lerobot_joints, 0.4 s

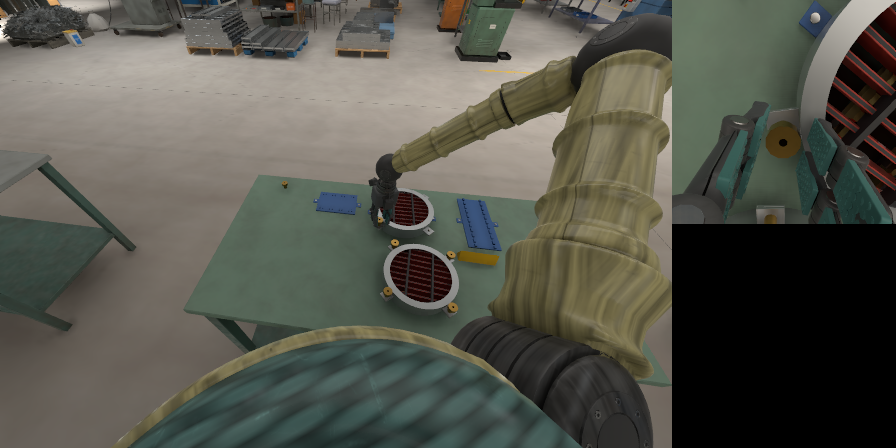R joints 128 53 16 111 -80 -44 -129, 631 -448 76, -1 -1 -100, -21 -98 1, 35. Torso joints 783. Base. Camera 121 -33 778, 60 -27 -76, -41 -91 0
{"j1.pos": 127.7, "j2.pos": 52.8, "j3.pos": 15.7, "j4.pos": 110.7, "j5.pos": -79.8, "j6.pos": -44.5, "j7.pos": -129.2, "grip.pos": 31, "t1.pos": 782.6, "forward.pos": 0.0, "left.pos": 0.0, "turn_left.pos": 0.0}

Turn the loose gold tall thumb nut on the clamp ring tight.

{"j1.pos": 127.7, "j2.pos": 52.8, "j3.pos": 15.7, "j4.pos": 110.7, "j5.pos": -79.8, "j6.pos": -44.4, "j7.pos": -129.3, "grip.pos": 19, "t1.pos": 782.6, "forward.pos": -0.1, "left.pos": 0.0, "turn_left.pos": 0.0}
